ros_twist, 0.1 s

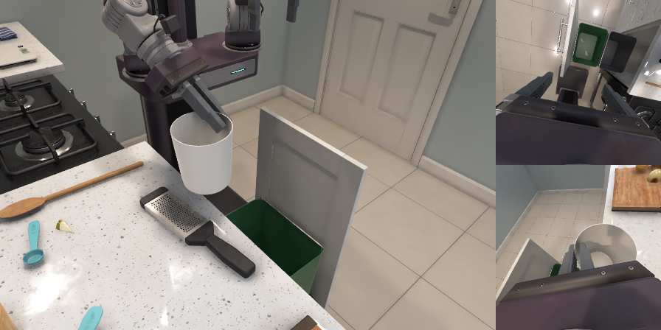R 582 -294 1086, 71 28 -64, 37 -93 1, 10. L 407 -6 1181, 0 0 -100, 0 -100 0, 110. Camera 1060 -640 1442, -60 52 -61, 64 77 3

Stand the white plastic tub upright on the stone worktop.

right_twist: {linear: {x: 0.004, y: -0.274, z: -0.001}, angular: {x: -0.09, y: -0.05, z: -0.02}}
right_gripper: {position: 0.000}
left_twist: {linear: {x: 0.000, y: 0.000, z: 0.000}, angular: {x: 0.00, y: 0.00, z: 0.00}}
left_gripper: {position: 0.110}
